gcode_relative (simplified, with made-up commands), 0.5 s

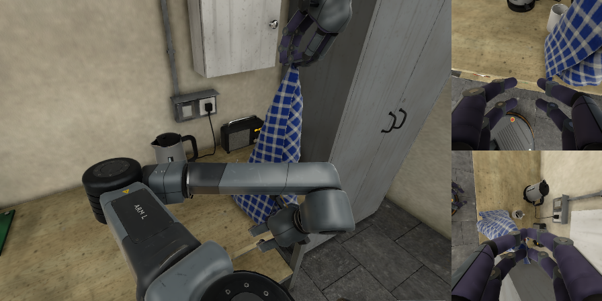R 659 251 606, 26 46 -85, 59 62 52, 0, tips 22 -5 176, 22 7 177, -22 9 177, -22 -10 176. L 427 246 171, 33 45 -83, 81 -59 0, 36, tips 22 28 176, 22 -28 176, -22 -27 176, -22 28 176. Camera 3 223 748, 78 26 -57, 31 -95 -2

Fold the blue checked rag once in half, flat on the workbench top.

T1 G91 G1 X1.2 Y-1.5 Z11.7 A0.8 B-1.1 C0.0 S0.0
T2 G91 G1 X2.8 Y-5.9 Z-4.6 A0.7 B-0.4 C-0.3 S35.9
